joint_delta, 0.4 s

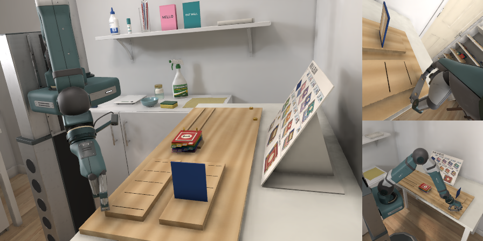R joints 34 41 117 -13 5, 509 -283 57, 2 5 -100, 79 -62 -2, 42, tips 15 9 119, 15 88 118, 6 44 63. Torso joints 723. Base. Camera 992 -650 414, -53 79 -31, 84 53 -9

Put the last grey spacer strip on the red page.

R407440614437504485t501508499i501489499m500501500 B500500500
